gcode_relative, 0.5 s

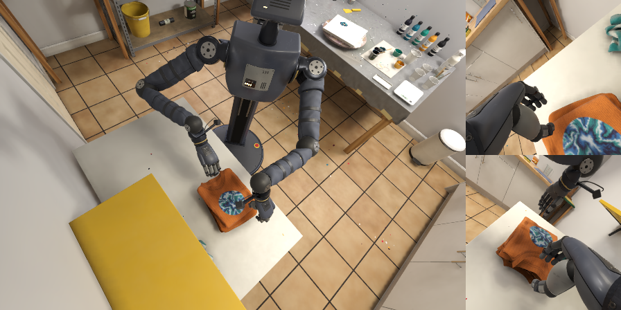R 478 -125 148, 13 11 -98, 73 66 17, 44, tips 15 17 125, 21 76 126, 4 77 125, -12 77 122, -28 79 109. L 645 90 143, -15 -16 -97, -65 -72 22, 40, tips 15 -20 124, 21 -75 125, 4 -75 125, -12 -74 122, -27 -76 109. Base. Camera 863 -96 1040, -46 6 -89, -14 98 13

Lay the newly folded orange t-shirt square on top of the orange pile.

T1 G91 G1 X0.0 Y0.0 Z0.0 A0.0 B0.0 C0.0 S43.7
T2 G91 G1 X-6.8 Y-17.9 Z-31.9 A-5.7 B5.3 C-0.2 S35.7
T2 M100 (thumb) -0.4 6.6 1.2
T2 M100 (index) 0.0 -1.8 0.5
T2 M100 (middle) 0.0 1.9 0.8
T2 M100 (little) -0.1 0.1 0.0
